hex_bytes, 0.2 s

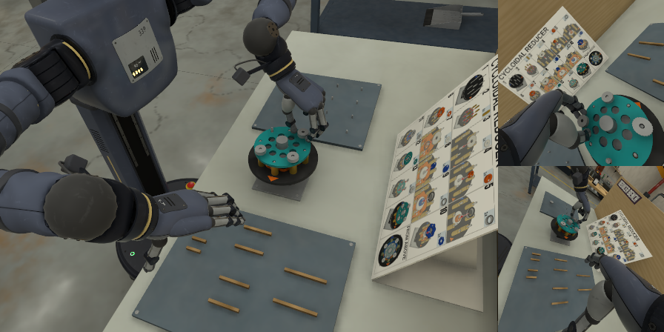R -140 515 331, 0 100 0, 78 0 63, 96, tips 15 -26 115, 21 119 115, 4 121 117, -12 121 113, -28 117 92. L 63 590 644, -1 100 -1, -82 0 57, 26, tips 15 -26 125, 24 -67 125, 7 -67 125, -10 -40 64, -22 -39 59. Base. Camera 707, -7 73 68, 100 9 0

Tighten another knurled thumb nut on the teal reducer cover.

8008008008008008000008008008008008008008008008008008008008008008007F97F08048097FB2A9BA98008008008008008008008008007FF800812800800800800800800
